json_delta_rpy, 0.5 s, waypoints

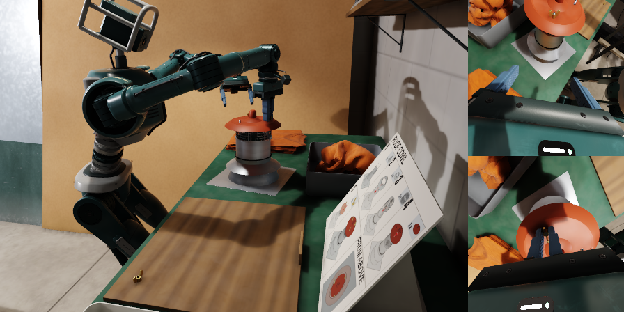R 527 -92 1049, 0 -1 -100, -69 -72 1, 12. L 441 173 1056, 11 -71 -69, -99 -15 1, 104. Base. Camera 362 -1238 1311, 4 94 -33, 100 -5 -3

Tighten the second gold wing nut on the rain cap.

{"right": {"position": {"x": -0.1, "y": -0.2, "z": 0.8}, "rotation": {"roll": 0.0, "pitch": 0.1, "yaw": -0.6}, "grip": 0.39}, "left": {"position": {"x": 0.0, "y": -0.2, "z": 0.0}}, "base": {"forward": 0.1, "left": 0.0, "turn_left": 0.0}}
